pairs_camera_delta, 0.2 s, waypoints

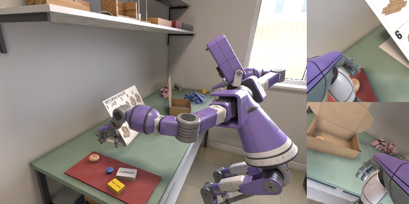R 539 -43 1511, -3 94 33, -80 -22 56, 59, tips 15 10 124, 21 84 125, 4 84 125, -12 84 122. L -227 211 902, -2 94 35, 90 17 -40, 72, tips 15 -4 124, 24 -90 126, 6 -90 125, -10 -40 66. Base. Camera 1410, 2 -94 -34

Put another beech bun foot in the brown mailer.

R: position x=+0 y=+0 z=+0 grip=+1 thumb thumb_x=+0 thumb_y=+0 thumb_z=+0 middle middle_x=+0 middle_y=+0 middle_z=+0 ring ring_x=+0 ring_y=+0 ring_z=+0 | L: position x=-42 y=+9 z=-22 rotation rx=-0.5 ry=-1.1 rz=+0.0 grip=+1 thumb thumb_x=+0 thumb_y=+1 thumb_z=+0 index index_x=+0 index_y=+0 index_z=+0 middle middle_x=+0 middle_y=+0 middle_z=+0 ring ring_x=+0 ring_y=+0 ring_z=+0 | base forward=+0 left=+0 turn_left=+0.0
